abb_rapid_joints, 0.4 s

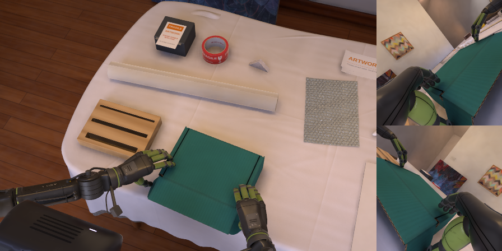R joints 3 55 -37 115 -5 -14 52, 452 -182 72, 49 29 -83, 71 42 56, 86, tips 15 -4 124, 21 97 125, 4 97 125, -13 97 122, -27 97 106. L joints 26 47 -61 109 -5 -17 54, 474 80 71, 43 -37 -82, -63 53 -57, 85, tips 15 3 124, 20 -96 126, 4 -97 125, -13 -97 122, -28 -98 106. Torso joints 420. Base. Camera -55 -309 1353, 47 24 -85, 36 -93 -7
T_ROB_R: MoveAbsJ [3.1,55.3,-36.8,114.6,-4.6,-13.9,51.8], vmax, fine, tool0;
T_ROB_R: g_MoveTo 86.1;
T_ROB_R: Set_thumb [14.9,-4.0,124.2];
T_ROB_R: Set_index [21.1,97.1,124.9];
T_ROB_R: Set_middle [4.3,96.9,125.2];
T_ROB_R: Set_ring [-12.8,97.5,121.8];
T_ROB_R: Set_little [-27.3,96.5,106.3];
T_ROB_L: MoveAbsJ [26.3,47.4,-60.7,108.7,-5.3,-16.6,54.5], vmax, fine, tool0;
T_ROB_L: g_MoveTo 84.6;
T_ROB_L: Set_thumb [14.8,3.0,124.2];
T_ROB_L: Set_index [20.5,-96.5,125.5];
T_ROB_L: Set_middle [3.6,-96.7,124.9];
T_ROB_L: Set_ring [-12.6,-97.5,121.7];
T_ROB_L: Set_little [-27.9,-97.9,105.7];
Set_torso [420.2];
Set_base [0.0,0.0,0.0];

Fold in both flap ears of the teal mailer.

T_ROB_R: MoveAbsJ [4.6,54.7,-38.7,114.8,-4.2,-15.9,51.0], vmax, fine, tool0;
T_ROB_R: g_MoveTo 85.5;
T_ROB_R: Set_thumb [14.9,-3.0,124.3];
T_ROB_R: Set_index [20.3,96.9,125.3];
T_ROB_R: Set_middle [3.7,96.2,125.6];
T_ROB_R: Set_ring [-12.8,97.6,121.8];
T_ROB_R: Set_little [-27.6,97.9,105.5];
T_ROB_L: MoveAbsJ [27.6,46.2,-62.6,108.7,-5.5,-18.6,54.9], vmax, fine, tool0;
T_ROB_L: g_MoveTo 84.8;
T_ROB_L: Set_thumb [15.4,3.0,124.4];
T_ROB_L: Set_middle [3.6,-96.8,124.8];
T_ROB_L: Set_ring [-12.6,-96.8,121.7];
T_ROB_L: Set_little [-27.8,-98.1,105.8];
Set_base [0.2,0.1,0.0];
